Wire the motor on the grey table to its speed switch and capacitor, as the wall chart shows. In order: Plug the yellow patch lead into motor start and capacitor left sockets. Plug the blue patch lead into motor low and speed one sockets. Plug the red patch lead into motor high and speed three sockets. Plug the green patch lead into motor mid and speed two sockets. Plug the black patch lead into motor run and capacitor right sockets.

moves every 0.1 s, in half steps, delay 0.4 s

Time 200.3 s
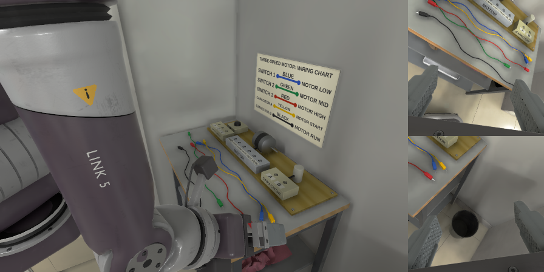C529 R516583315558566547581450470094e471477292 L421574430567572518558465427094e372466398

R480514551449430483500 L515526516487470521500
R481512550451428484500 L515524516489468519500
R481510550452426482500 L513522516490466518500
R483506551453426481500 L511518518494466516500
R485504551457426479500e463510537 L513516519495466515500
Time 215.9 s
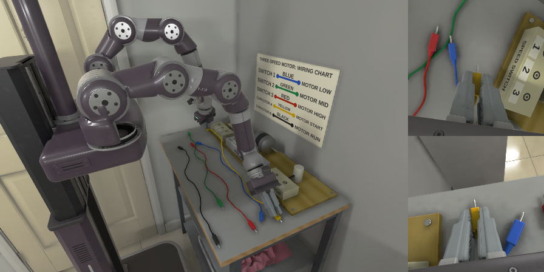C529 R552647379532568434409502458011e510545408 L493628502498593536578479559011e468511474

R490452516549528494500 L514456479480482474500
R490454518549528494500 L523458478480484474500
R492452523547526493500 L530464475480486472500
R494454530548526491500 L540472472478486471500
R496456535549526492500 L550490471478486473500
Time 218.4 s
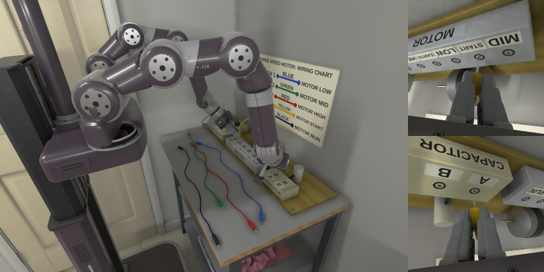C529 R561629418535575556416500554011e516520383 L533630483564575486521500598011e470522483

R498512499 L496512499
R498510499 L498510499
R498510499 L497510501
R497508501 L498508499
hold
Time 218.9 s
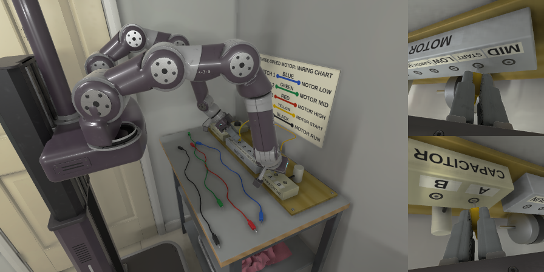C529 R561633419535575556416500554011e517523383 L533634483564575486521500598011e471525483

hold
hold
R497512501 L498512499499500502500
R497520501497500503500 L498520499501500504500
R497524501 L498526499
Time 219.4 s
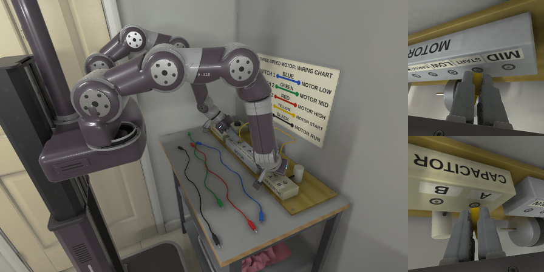C529 R561634419536575556416500554011e517526383 L533635483565575486521500598011e471527483

R497526501497500503500 L498528499501500504500
R497526501494500504500 L496526499500500506500
R497524501
hold
hold
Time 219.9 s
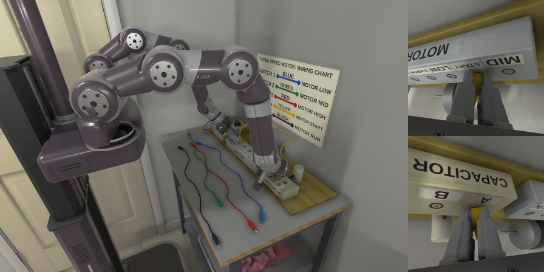C529 R561636419536575556416501554012e518527384 L533637483565575486521500598011e472529483

R497508501499500502500 L496508499501500504500
R498500499502500501500 L496498501499500502500
R498498499 L494496500500500500500
hold
hold
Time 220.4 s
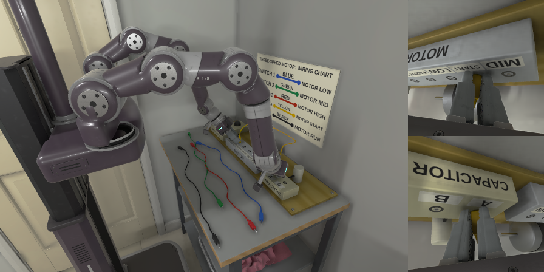C529 R561637419536575555416501554011e518529384 L533637483564575486521500598011e472530483

L496496499
R498500499500500500511 L498498499500500500511
hold
hold
R499498502
hold
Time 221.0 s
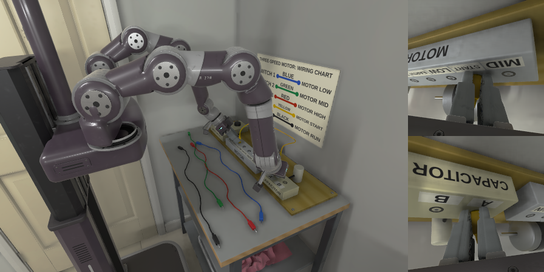C529 R561637419535575556415500553011e518528383 L533637483564575486521500598011e471529483

hold
hold
hold
R496496499 L494496500499500502500
R488480487499502502500 L482482502499498504500
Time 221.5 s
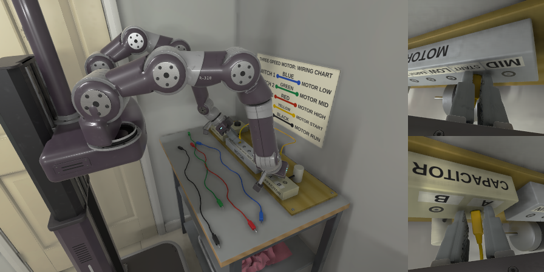C529 R561637419535575556415500553022e518528383 L533637483564575486521500598013e471529483

R480464474497504503500 L468464508500498506500
R475452464478502503500 L450450514511500517500
R471448456459496502500 L436444520524504528500
R467450450450492504500 L426446525532508537500
R467454444447490505500 L422454528532510541500
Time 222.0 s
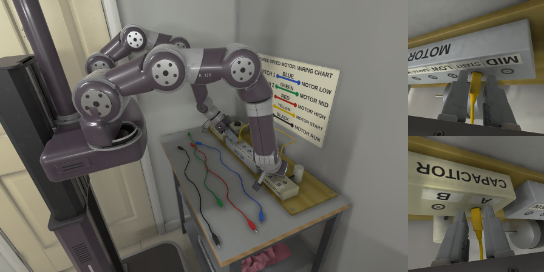C529 R560634417535576555416499554022e517526383 L531635483563577486520501598022e471527483

R464462439444490508500 L420466529530510547500
R463472436445490512538 L418478533530508549538
R463488436446492515500 L420494535525508549500
R463504436447492519500 L422506534522508552500
R465520443448492526500 L425520533519508555500
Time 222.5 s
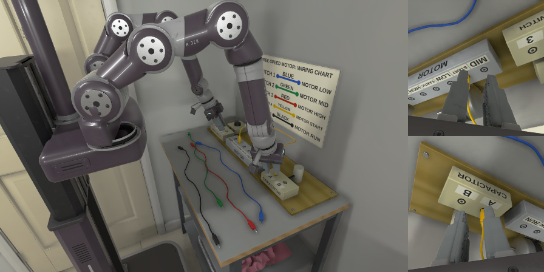C529 R552621403530592523413517546022e511505385 L513621490537593503529485595022e464505480

R467532448451492530500 L432530531517506555500
R473546457453490530500 L441544528515506554500
R480556466453490530500 L452554523511508553500
R488558479458492528500 L466558518509508548500
R491554488467494522500 L479556512508506539500
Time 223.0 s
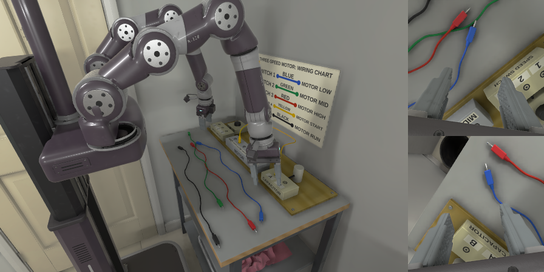C529 R543622387512597478406519529060e509501392 L492622499492597522545484588060e468501478

R494540494476496515500 L488544504507504528500
R494526498486498510500 L494528500505504517500
R496512499494498504500 L496512499
R498502499497498501500
R497498501 L497498501500500500500
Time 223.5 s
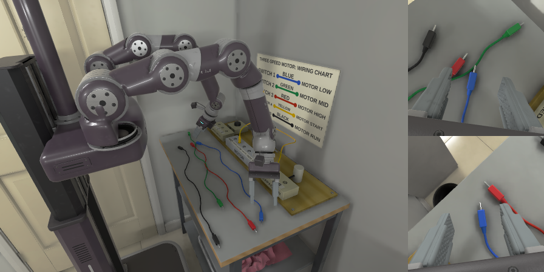C529 R540636380492583445402502518060e514524400 L483636504453583531554498584060e478525478

hold
hold
R497506501501502498463 L498508499500502500463
R497514501 L496516501
R496524501500504500500 L497524501501504498500
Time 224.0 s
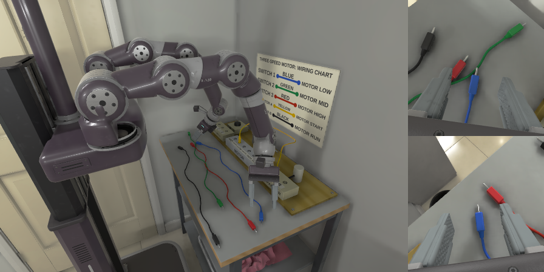C529 R540639380490580441401500516060e514532402 L483639504450580533555500583060e479532477

R496530501500504500500 L499528502501504498500
R497532501 L497530501500504500500
R498528499501502498500 L498528499
R498522499 L498522499
R498514499 L498516499
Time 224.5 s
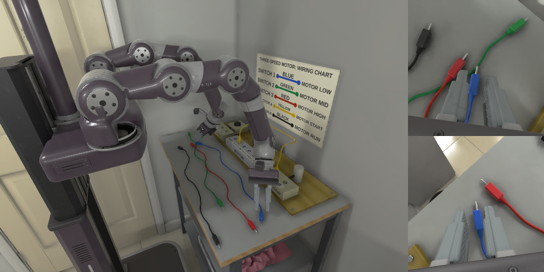C529 R539643380489580441402500519023e514535403 L483643504451580534557500582023e479535477

R498506499
R497502501500500500500
hold
R498502499
R498502499500500500477 L498502499501500498477
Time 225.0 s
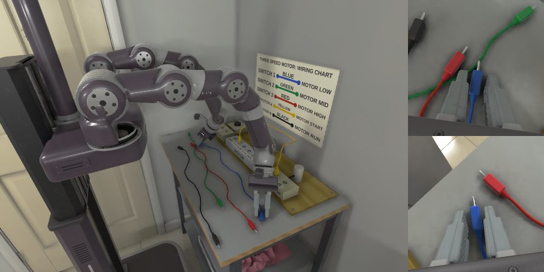C529 R540649380488580441402501520023e514543402 L483649504451580535558500581023e479542477

hold
hold
hold
hold
hold
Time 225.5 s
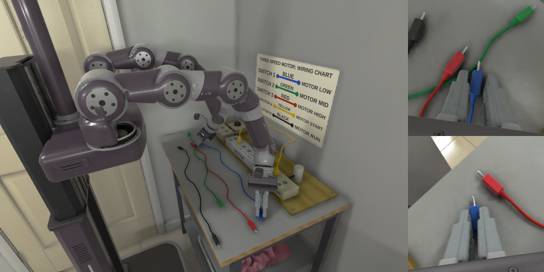C529 R539649380488580441402500520012e514543403 L482649504451580535558500581011e479542477

R496480505503498499500 L500482500498500495500
R493460514507498498500 L500464500495500490500
R482440534518502491500 L499446502491494478500
R471432551531506485500 L497438503487490466500
R463434568539508484500 L495438507486486461500
R461444582544508484500 L500442513487482459500
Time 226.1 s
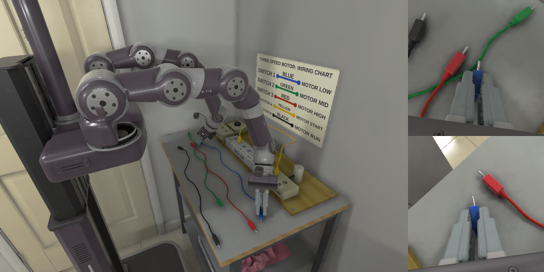C529 R539647381489581442402500519011e514541403 L483647504453582534558499581011e479540477

R462452589544506484500e482452502 L505448517487480459500e464420542
R466458592544506484500 L506454519487480459500
R466462596544506484500 L507458524489480460500
R465466598544506484500 L508460526491478461500
R467470601545506486500 L511464529491476459500
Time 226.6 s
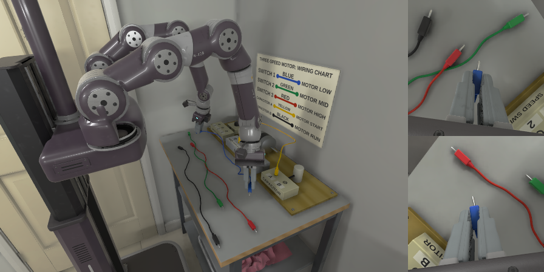C529 R531631399500596471403507525011e509513405 L483632506481596520546491588011e472514484

R469472601547506487500 L513468534491476459500
R472478603547506487500 L518472538491478459500
R477480607546504489500 L524478540493478459500
R487482608546504489500 L529484544493480459500
R496486607546506489500 L535490546494480458500
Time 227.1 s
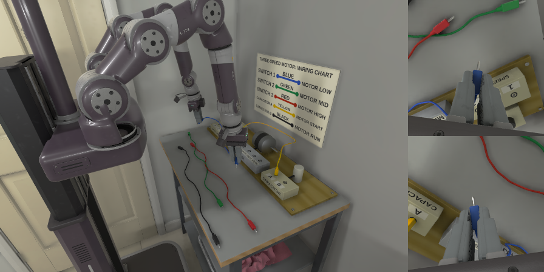C529 R523622426514598510407510534011e499499409 L487621513517598510521486597011e460499495

R514492605547508487500 L542502544492482457500
R535502599548510485500 L549514543493486455500
R556520577543512486500 L555526536493488453500
R569532552536512487500 L556534528493490455500
R564534529525510490500 L546534518495496466500
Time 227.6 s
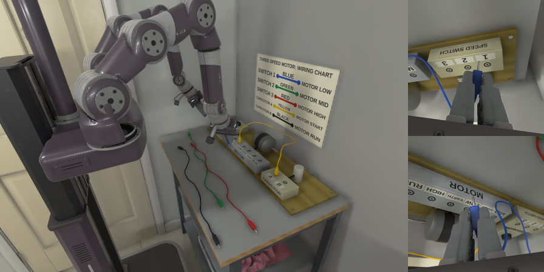C529 R520617455527584548410504543011e494500417 L495617526551585510496491599011e452500505

R550532513513508492500 L535530510501500479500
R530520504506506494500 L522520504
R515510499 L511510500501502496500
R505504498 L503504499
R501502498501500498500
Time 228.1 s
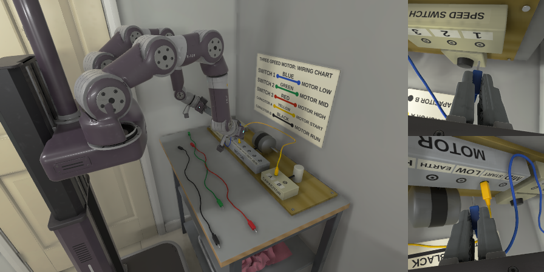C529 R536625472540562567415499552011e499520422 L509626535578562510486501599011e452520516

hold
hold
hold
hold
R499498496 L499498496
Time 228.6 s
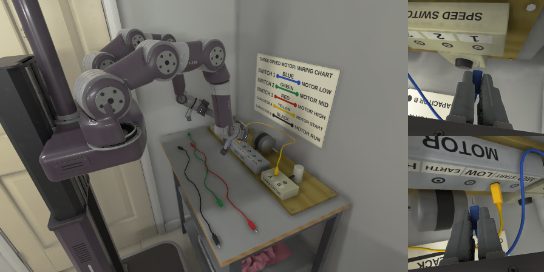C529 R539627473543560568415500553011e500525422 L511628535580559510487500599011e453526516

L500498494
R499498496
hold
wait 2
R499504497 L499504496
R497512497 L500510494
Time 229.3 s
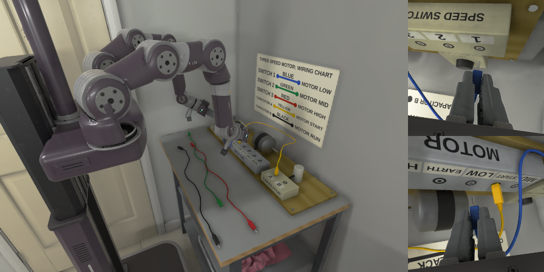C529 R539627472543560568415500553011e501526422 L512628535580560510487500599011e453526516

R497516497 L499514496
R499518497 L499516497
R499516497 L499514497
R499512497 L499512497
R499512497 L499510497
R499510497 L497510497
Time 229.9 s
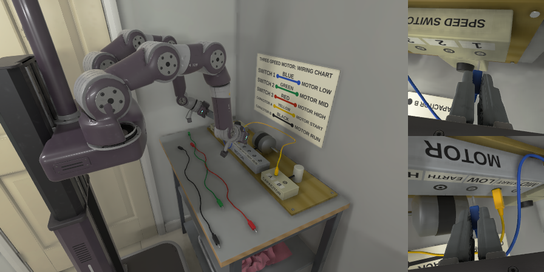C529 R539630472543560568415500553011e501528422 L512631534580560510487500599011e454529516

R499508497
L499504497
hold
hold
R499510497497500501500 L499510497
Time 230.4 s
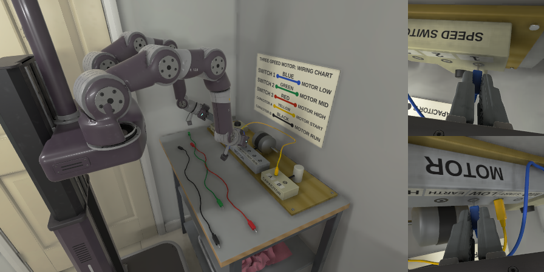C529 R539633472543559568415500553011e501532422 L512634534580559510487500599011e454533516

R499518497495500502500 L499518497501498504500
R499524497 L499524497500498506500
R501528498494500504500 L501528498497500508500
R499524497 L499524497
hold
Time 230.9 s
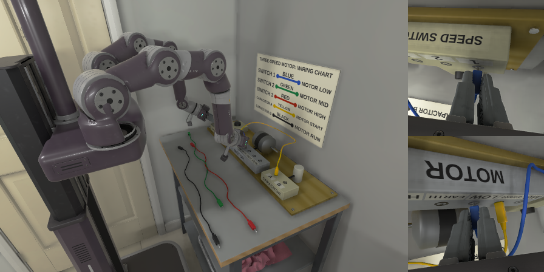C529 R539634472543559568415500553011e501533422 L512635534580559511487500599011e454534516

hold
hold
R499508497497500503500 L499508497499500504500
R498498495499500502500 L497498497499500502500
R498494495 L497494497
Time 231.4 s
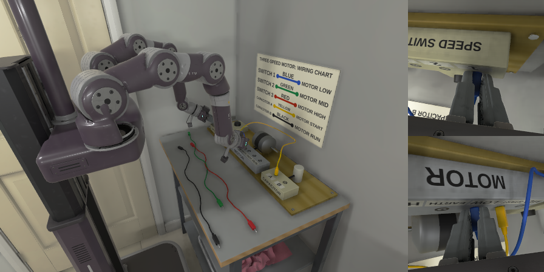C529 R539636472543559568415500553012e501535422 L512637535580559511487500599012e454536516

L497494497500498500500
hold
hold
R499496497 L499496497
R499496497501500498511 L499498497500502500511
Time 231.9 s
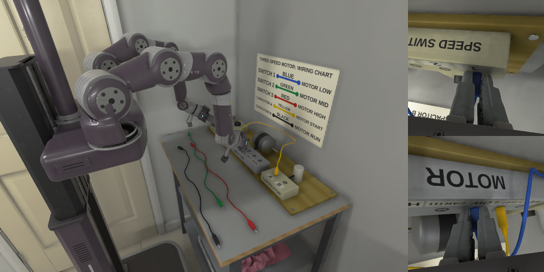C529 R539636472542560568415500553011e501534422 L512637535579560510487500599011e454534516

hold
L498498499
R499500497
R499498496499500502500 L497496497
R493482485499502504500 L486482493499498502500
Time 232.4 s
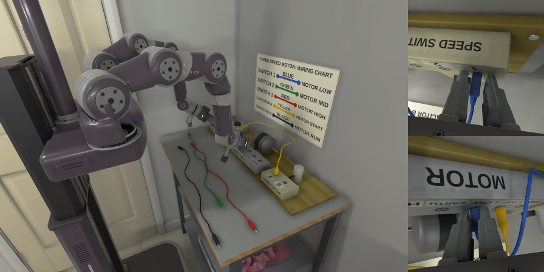C529 R539636472543560568415500553023e501534422 L512637534580560510487500599022e454535516

R483466469496504505500 L472466490498496506500
R478454448488502509500 L460454486498500518500
R477450428483498513500 L452450481501506532500
R477454414473494516500 L449452476507510541500
R481462404464490517500 L449460471509514546500
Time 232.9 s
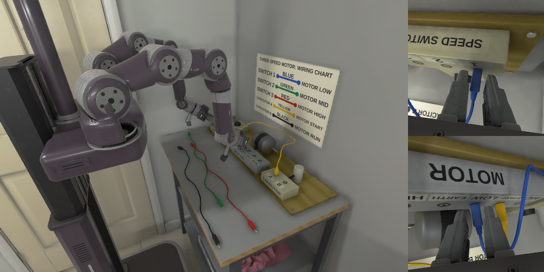C529 R538633470542561567416499554022e501532422 L510634534579561511486501599022e454533516

R485470399459486515500 L450466468511518548500
R487476394457484513538 L451472464511520546538
R488482390454484511500 L453480460512522544500
R490488389450482510500 L455488459512524544500
R494494392451482508500 L459496460512524544500
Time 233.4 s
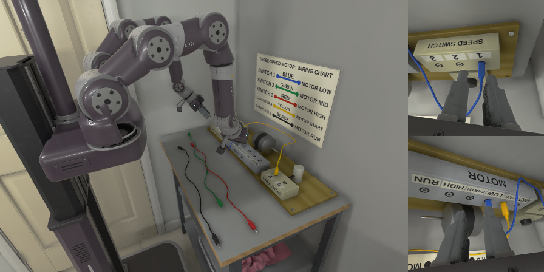C529 R532622449531580552413501550022e502509412 L496622528555583509495493600022e452509511

R494500396449480505500 L461502459512524544500
R495504399448480503500 L466506458513526543500
R496506403448480503500 L470512460513528543500
R496510408450478504500 L471516462513528541500
R497514412450478504500 L474520465516528539500
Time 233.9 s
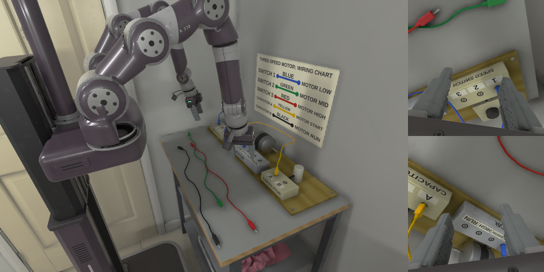C529 R530618420517597517406511531060e501496402 L485619518519598511522485596060e454497500

R498516416451478502500 L480522467516528538500
R501520420451476502500 L483526471516528538500
R503524425451474502500 L486530474518528538500
R501528430451472502500 L487532476519528536500
R501536437453472502500 L490534480522528533500
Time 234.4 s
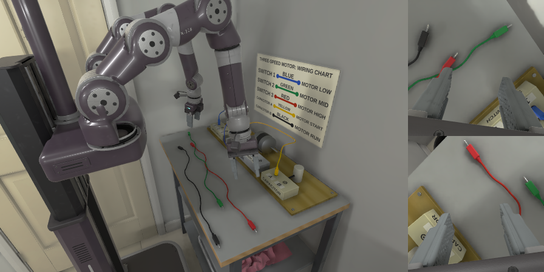C529 R529621395514596474401516504060e503498401 L477623509486596524552487585060e465500488

R501542443455472501500 L491538482523528531500
R500544458461472501500 L495536485522524527500
R500540475468474499500 L497532490520518522500
R498530489479480499500 L499524496514512515500
R499520497487486500500 L498514499510508508500
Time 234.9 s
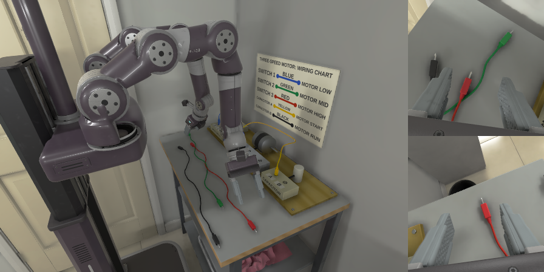C529 R530629376523577440404508474060e507514406 L474631502464580548576495565060e476516473

L498506499
L498502499502502501500
hold
hold
hold
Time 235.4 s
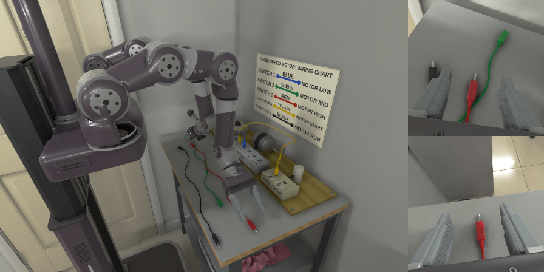C529 R531638371534563431410500456060e508532410 L474638501459566563584500554060e480533463

hold
R497500501 L497498501
L497498503
R497498501
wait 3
R497506501500502500463 L497506501500502500460
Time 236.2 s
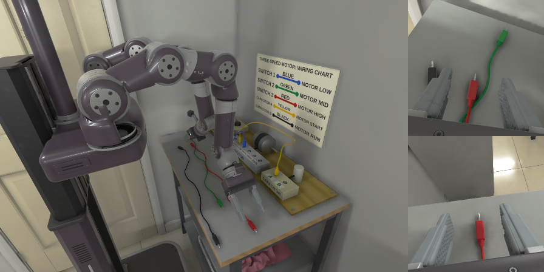C529 R530638371534563431410500455060e508533410 L474638501459565564584500554060e480534463

R497516501500504500500 L497512503498502499460
R497524501499506497500 L497520503498504499468
R497528501499506497500 L497524501501506498500
R497530501500504500500 L497526501
R498528499500504500500 L498524499500502500500
R498522499 L498518499
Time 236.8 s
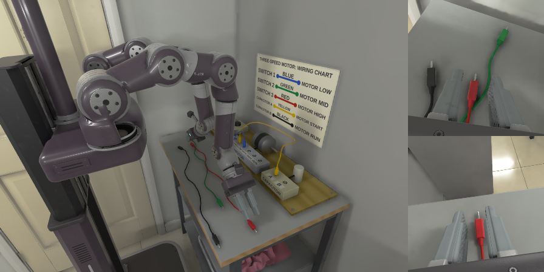C529 R530640371533563430410500457023e508535411 L474640501460566564585500553020e480535463

R498514499 L498512499
R496506501 L492506497
L489502494
L491500495
R498502499502500501500 L492502497
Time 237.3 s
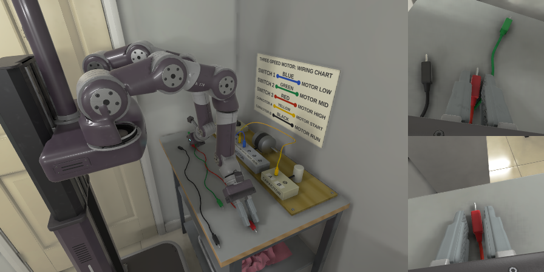C529 R530648371531562428408500461023e507543411 L474647502462566565586500550017e480541463

L494506498
L496508499
hold
hold
R498502499502500501477 L500502500498500499483
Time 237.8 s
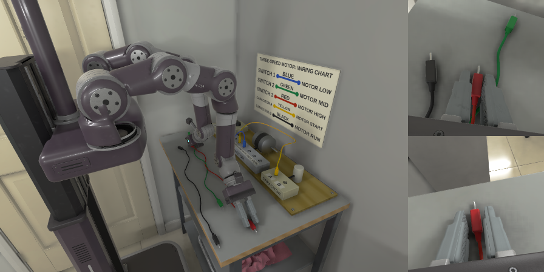C529 R530649371531562428408500461023e507544411 L472648501462566565586500550017e480542462

L500500500
hold
hold
hold
hold
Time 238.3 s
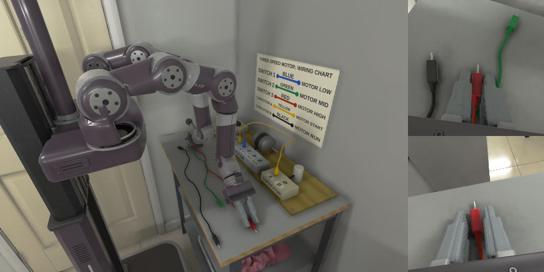C529 R530649371531562428408500461017e507544411 L472649500462565565586501550011e480543462

hold
R498480506504500499500 L500482500497500497500
R495460513508502501500 L501464498493496491500
R486446523519514500500 L499450497484490484500
R479440537534524501500 L501446498474482476500
R474442550542528502500 L502446501472478471500
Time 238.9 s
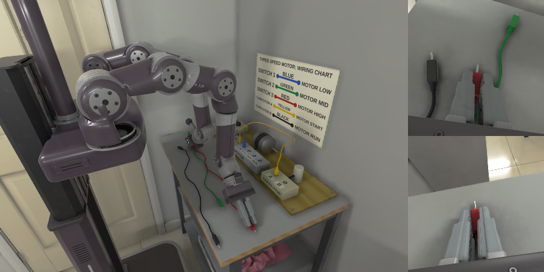C529 R530649371530562428408500461011e507544411 L472649501462566565586500550011e480543462

R474448561544528501500 L509450505473476467500
R477454570547528500500 L513454507474476465500
R479460577547526500500 L518456509476476466500
R482464583547524500500 L522458510478476467500
R484466588549524498500 L525460513478476465500
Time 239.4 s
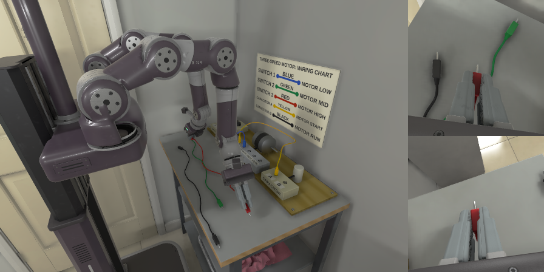C529 R526635380521578441403507475011e506522410 L473636500469582548580494560011e477521470

R486470593549522498500 L531464515479476463500
R490472596549522498500 L536468517480476461500
R498476601551520499500 L541472521480478461500
R506480604552520497500 L549476524480480461500
R517484603550520496500 L557484524480480461500
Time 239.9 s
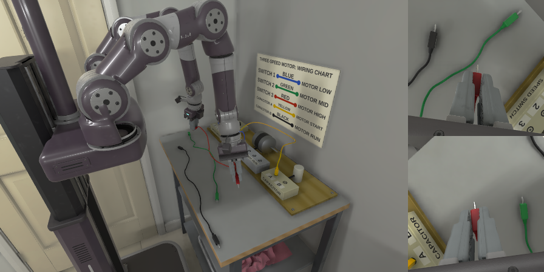C529 R521625401512596476401514504011e500501408 L479625502491597523560487579011e466502483

R528490601551522495500 L563492524478482460500
R543500594549524494500 L570502523476484460500
R558510582548524491500 L573514521476486460500
R569522564543524492500 L577526516474490459500
R577532546536522489500 L573536509475494462500
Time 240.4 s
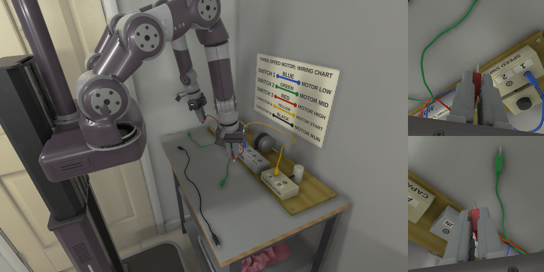C529 R522619429514597518405509529011e497496408 L492618508524597505536486592011e459496494

R567534528523514489500 L560538504483496471500
R550530513512506491500 L544534501491500482500
R532520505505504493500 L524522498497502490500
R515510501 L510512497
R503504499 L501504496503500499500
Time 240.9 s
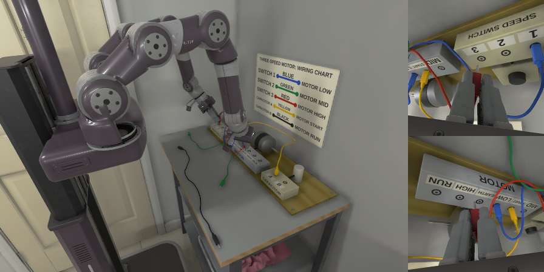C529 R539624450528582550414499551011e503510410 L513624514558581489521499598011e461512506

R500500500501500498500
L499500497
hold
hold
hold
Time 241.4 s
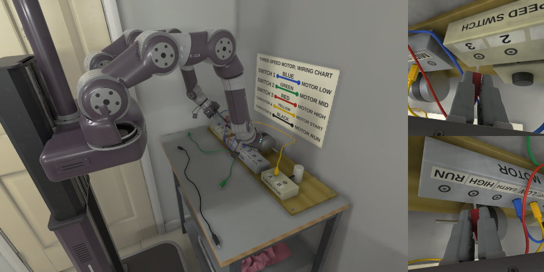C529 R547629452534578553415500553011e506519410 L520630514565575486521500598011e463521508

R499498497 L499498496
R499498496
hold
hold
hold
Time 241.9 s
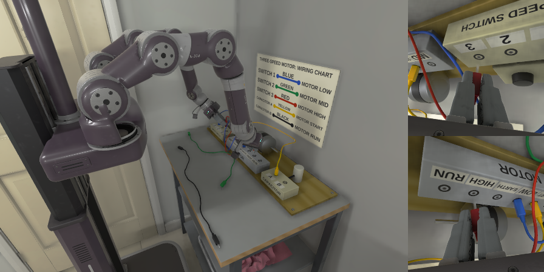C529 R547629452534578553415500553011e506519410 L520630514565575486521500598011e463521507

R496502501 L496502499
R496508501 L496506499
R496512501 L498508499
R496512499 L500510500
R499512497 L498512499
R499512497 L497512497
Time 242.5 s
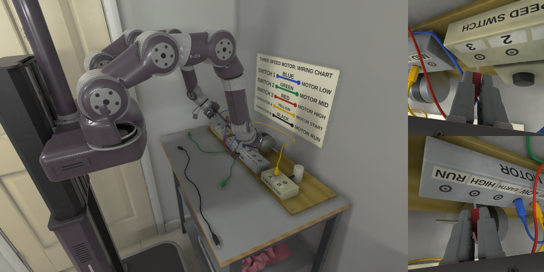C529 R547630452534578553415500553011e506519410 L520630514565575486521500598011e463522507

R498512499 L499510497
R496510499 L499510497
R496506499 L496508499
hold
hold
